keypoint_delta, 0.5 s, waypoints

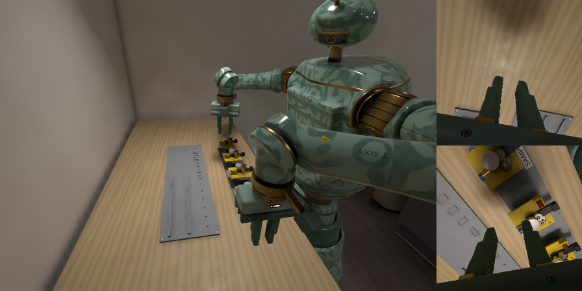R 33 347 790, 0 100 -1, 98 -1 -19, 33. L 93 349 274, 0 100 1, -99 0 -17, 18. Base. Camera 495, 1 47 88, 100 -1 0

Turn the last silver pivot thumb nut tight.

R449501656500501501500501501 L500500500500500500500500500 B500500500
